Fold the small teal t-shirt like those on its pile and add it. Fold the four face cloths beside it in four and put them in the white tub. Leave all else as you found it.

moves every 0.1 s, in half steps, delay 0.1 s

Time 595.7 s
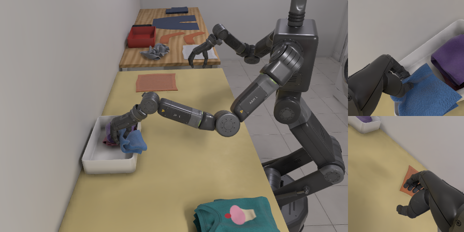C532 R529661640492600499400492495049t515515625i521579625m504579625r487579622l473582609e614659673 L438678488481598499598519505004t517469625i522449626m505451626r487452622l473451609e547657483

L462518501500502497500
L460522500
L465526499
L470530499
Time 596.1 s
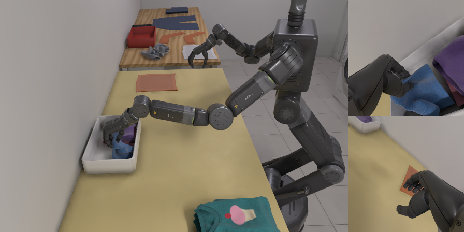C532 R529661640492600499400492495049t515515625i521579625m504579625r487579622l473582609e614659673 L430683488483598500598517505004t517469625i522449626m505451626r487452622l473451609e541652487

L476534500500500503500
L480536501498500504500
L486536499498500504500
L492528499
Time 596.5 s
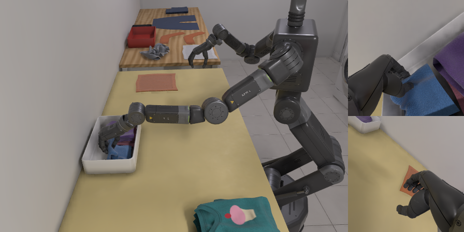C532 R529661640492600499400492495049t515515625i521579625m504579625r487579622l473582609e614659673 L425691488481598499598519504004t517469625i522449626m505451626r487452622l473451609e536647491

L496522501500500503500
L498510501
hold
hold
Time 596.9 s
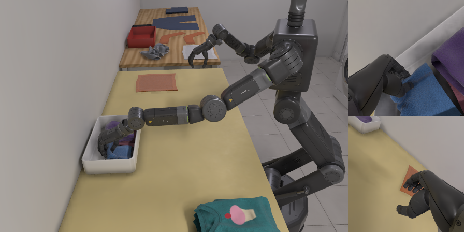C532 R529661640492600499400492495049t515515625i521579625m504579625r487579622l473582609e614659673 L424695488480598499598520504004t517469625i522449626m505451626r487452622l473451609e535646493

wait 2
Lt502464484i497521490m500510494r500499500l499498500
Lt500480493i499505497m499497498r500490501l498490501
Lt498501499i499487500m499483500r500484500l498483501
Lt498509500i499482499m499480499r500482500l500479500
Lt497513501i499482499m500483499r501489499l501486499
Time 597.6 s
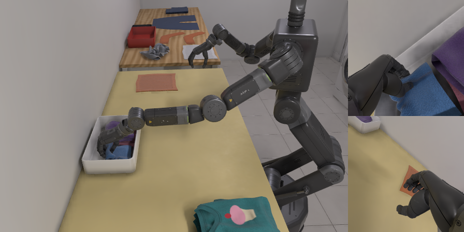C532 R529661640492600499400492495049t515515625i521579625m504579625r487579622l473582609e614659673 L424695488480598499598520504008t517467624i522444627m504444626r487444622l471442610e535646493

Lt498512500i500486498m500490499r501491499l502493499
Lt499504500i500496500m500497500r500494500l501496499
Li500501500
Lt501498500
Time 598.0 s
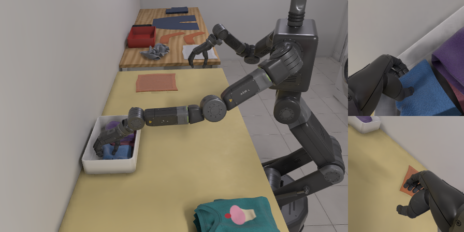C532 R529661640492600499400492495049t515515625i521579625m504579625r487579622l473582609e614659673 L424695488480598499598520504038t514480624i521426625m504428625r488430621l473428609e535646493

hold
hold
L496484501501498502500
L491468502
L493450504
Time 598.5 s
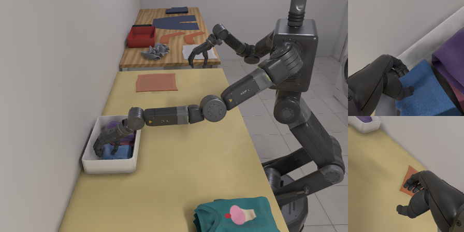C532 R529661640492600499400492495049t515515625i521579625m504579625r487579622l473582609e614659673 L423694488480598499598520505034t515478624i521428625m504428625r487428622l473426609e535645493

L498438501498500501500
L504428499
L510426499
L522428505
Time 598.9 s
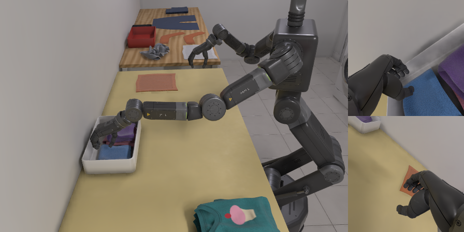C532 R529661640492600499400492495049t515515625i521579625m504579625r487579622l473582609e614659673 L422683488479598499598521505034t515478624i521428625m504428625r487428622l473426609e534644492

L533430508
L546436514
L553442515
L557458517
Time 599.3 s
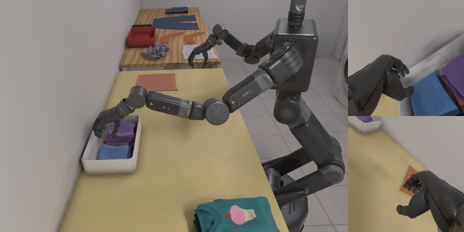C532 R529661640492600499400492495049t515515625i521579625m504579625r487579622l473582609e614659673 L428670489478598499597522505034t515478624i521428625m504428625r487428622l473426609e538648488

L557472520500504497500
L555480524500506497500
L556482528499506496500
L560486533499506496500
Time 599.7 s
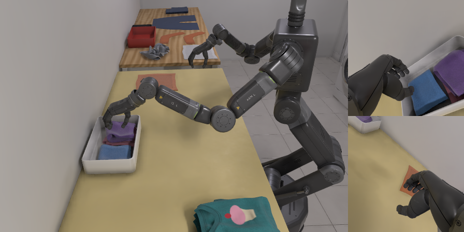C532 R529661640492600499400492495049t515515625i521579625m504579625r487579622l473582609e614659673 L439663493479598499598521503034t515478624i521428625m504428625r487428622l473426609e543654484

L565488536499506496500
L562490536500506497500
L555492534500506497500
L545496528
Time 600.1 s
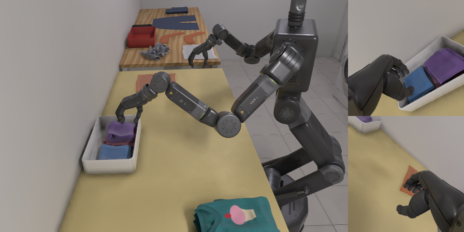C532 R529661640492600499400492495049t515515625i521579625m504579625r487579622l473582609e614659673 L451661500481598499598519499034t515478624i521428625m504428625r487428622l473426609e548659482

L535496523499504498500
L519496513
L508498506
hold
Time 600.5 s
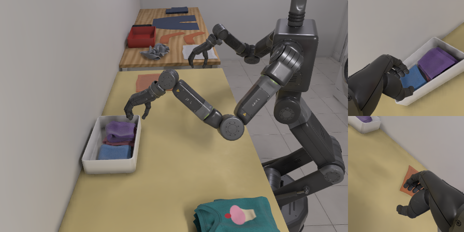C532 R529661640492600499400492495049t515515625i521579625m504579625r487579622l473582609e614659673 L458661505482598499598518497034t515478624i521428625m504428625r487428622l473426609e551661482

hold
hold
R482500492501498502500 L510498521502502499500t500506500i500494500m500494500r500494500l500494500
R460502481501494502500 L519500544500502497500t500508500i500492500m500492500r500492500l500492500
R438502471501492502500 L527502569500504497500l500494500
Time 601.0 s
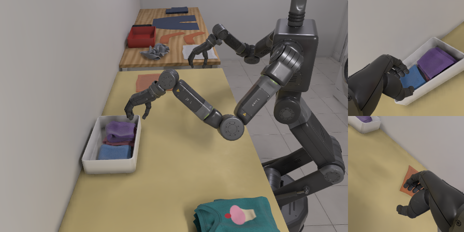C532 R528661639492600499400492495049t515515625i521579625m504579625r487579622l473582609e613659673 L458661506482598499598518496036t515478624i521427625m504428625r487427622l472425609e551662483

R425502464501490502500 L530504582497506497500i500497500l500497500
R415504459501490502500 L537506592499508496500
R411504458500490503500 L538504597499508496500
R410504456500488503500 L540504600500508497500
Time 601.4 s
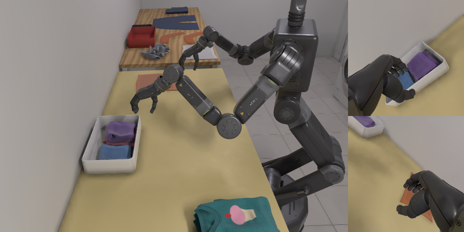C532 R513663633492600500401492488049t515515625i521579625m504579625r487579622l473582609e600658666 L464662521485599499599515492049t515485624i521421625m504421625r487421622l472419609e551664489

R411502458500488503500 L539504598500506497500
R410504459503488503500 L542504601499508496500
R412504459503490503500 L541504597499508496500
R419504461501490504500 L537504589499506496500
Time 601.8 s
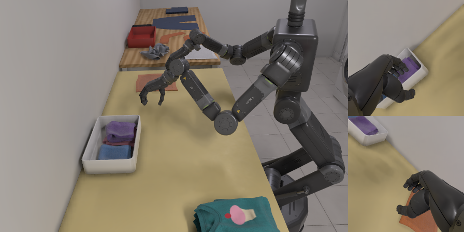C532 R497664625491600499402491481049t515515625i521579625m504579625r487579622l473582609e586653657 L471663539486599500598513488050t515485624i521421625m504421625r487420622l472418609e550667499

R429502466500490503500 L532504578500506497500
R444500474500492503500 L525502563
R460498481 L519500544500504497500
R480500488500498503500 L514500525
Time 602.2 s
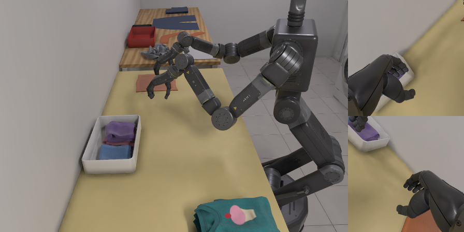C532 R481665617490600499404491474049t515515625i521579625m504579625r487579622l473582609e576647648 L477665556489599499598511484050t515485624i521421625m504421625r487420622l472418609e550667509

hold
R500498500
hold
hold
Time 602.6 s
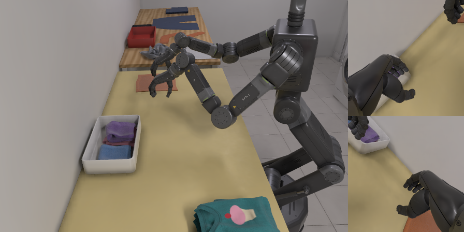C532 R476665616489599499404490473049t515515625i521579625m504579625r487579622l473582609e575645646 L479665561490600500598510483050t515485624i521421625m504421625r487420622l472418609e550667511

B501498500
B503491500
B507481500
B511472500
